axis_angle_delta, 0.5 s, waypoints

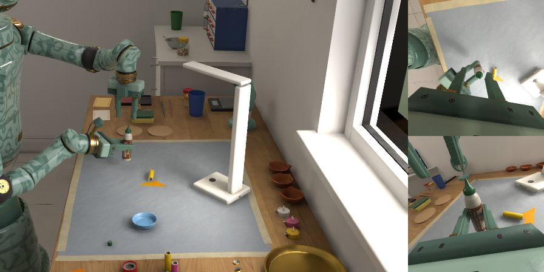R 518 -62 88, 86 45 -24, 47 -88 -1, 29. L 515 -35 188, -1 1 -100, 94 -34 -1, 44. Camera 561 -1708 880, 12 90 -42, 99 -11 5

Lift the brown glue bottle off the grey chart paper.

right position: -0.2 0.8 -0.3; rotation: 0.35 -0.80 0.49 4.6; gripper: 2.3
left position: 0.3 -1.9 -2.7; rotation: -0.02 0.00 -1.00 6.4
